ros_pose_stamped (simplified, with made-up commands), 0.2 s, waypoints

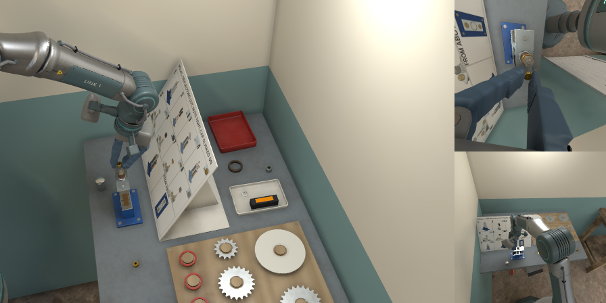R 409 350 160, -31 -4 -95, -94 -13 31, 11. Base. Camera 766 -479 1145, -6 68 -73, 99 13 4
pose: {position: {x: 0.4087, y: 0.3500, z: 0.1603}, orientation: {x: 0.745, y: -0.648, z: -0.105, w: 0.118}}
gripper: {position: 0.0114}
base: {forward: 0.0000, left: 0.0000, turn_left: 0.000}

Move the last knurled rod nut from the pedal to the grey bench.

pose: {position: {x: 0.4129, y: 0.3405, z: 0.1898}, orientation: {x: 0.750, y: -0.642, z: -0.104, w: 0.119}}
gripper: {position: 0.0092}
